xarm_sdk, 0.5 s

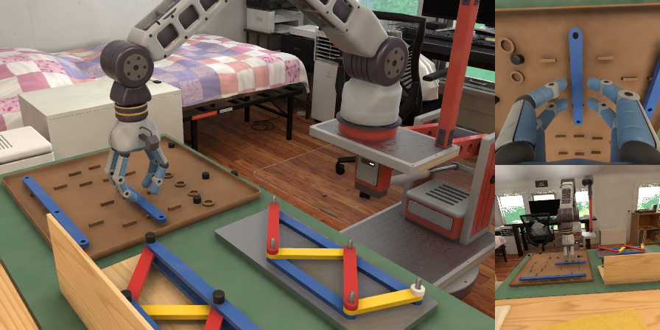R 995 -26 48, 0 0 -100, 100 0 0, 29, tips 18 -23 147, 18 23 147, -18 23 146, -18 -23 146. Base. Camera 1381 802 508, -57 -71 -42, -78 62 1
arm.set_servo_cartesian([995.5, -25.8, 47.8, -179.9, -0.3, 89.8])
arm.set_gripper_position(199)
arm.move_thumb(18.5, -22.7, 146.5)
arm.move_index(18.4, 22.7, 146.7)
arm.move_middle(-18.4, 22.8, 146.3)
arm.move_ring(-18.4, -23.1, 146.1)
base.move(0.0, 0.0, 0.0)

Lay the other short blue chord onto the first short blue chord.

arm.set_servo_cartesian([994.7, -25.2, 24.7, -179.9, -0.3, 89.8])
arm.move_thumb(18.5, -22.8, 146.5)
arm.move_index(18.4, 22.6, 146.7)
arm.move_ring(-18.4, -23.2, 146.0)
